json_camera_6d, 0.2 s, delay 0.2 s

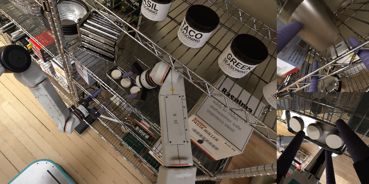R -27 -26 750, -50 15 86, 84 -16 51, 82. L -208 14 1028, 63 -62 47, 57 78 27, 116. Camera 937, 17 -48 -86
{"right": {"position": [-0.027, -0.026, 0.750], "rotation": [-0.210, -0.977, 0.045, 0.843, -0.157, 0.514], "gripper": 0.082}, "left": {"position": [-0.208, 0.014, 1.028], "rotation": [0.528, -0.098, -0.844, 0.570, 0.778, 0.266], "gripper": 0.116}}

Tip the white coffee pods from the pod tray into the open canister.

{"right": {"position": [-0.027, -0.026, 0.750], "rotation": [-0.210, -0.977, 0.044, 0.843, -0.158, 0.515], "gripper": 0.067}, "left": {"position": [-0.201, 0.016, 1.034], "rotation": [0.528, -0.099, -0.843, 0.570, 0.778, 0.266], "gripper": 0.116}}
